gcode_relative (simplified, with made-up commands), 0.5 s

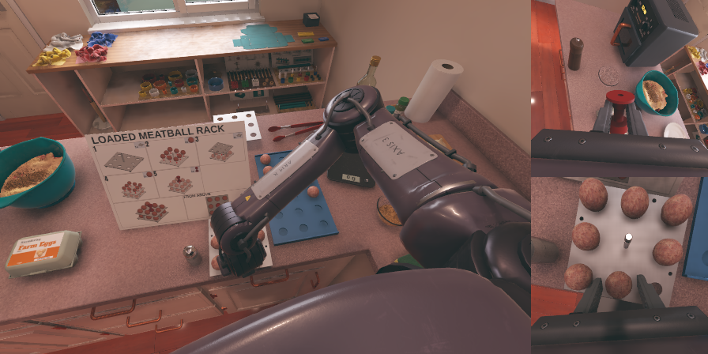R 348 -51 31, 30 0 -96, 4 -100 1, 52. L 481 506 346, 61 42 -67, 77 -51 38, 21. Base. Head -23 53. Camera 123 -27 692, 55 -24 -80, -40 -92 0

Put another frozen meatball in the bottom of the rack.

T1 G91 G1 X11.7 Y-30.6 Z64.3 A0.0 B0.0 C-2.3 S52.5
T2 G91 G1 X0.0 Y0.0 Z0.0 A0.0 B0.0 C0.0 S9.3
